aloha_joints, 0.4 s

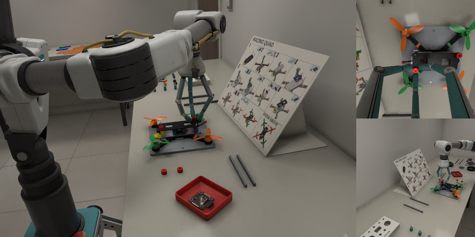R joints 107 33 -88 90 -85 95 87, 580 -70 58, 0 0 -100, -87 50 0, 21, tips 0 -17 199, 15 9 199, -15 8 199. Torso joints 213. Base. Camera 468 -860 428, 7 90 -42, 99 -11 -8
[1.863, 0.571, -1.544, 1.563, -1.480, 1.660, 1.520, 0.12, 0.000, -0.017, 0.199, 0.015, 0.009, 0.199, -0.015, 0.008, 0.199, 0.213, 0.000, 0.000, 0.000]

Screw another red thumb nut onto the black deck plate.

[1.840, 0.571, -1.512, 1.566, -1.501, 1.679, 0.424, 0.12, 0.000, -0.017, 0.199, 0.015, 0.008, 0.199, -0.015, 0.008, 0.199, 0.213, 0.000, 0.000, 0.000]
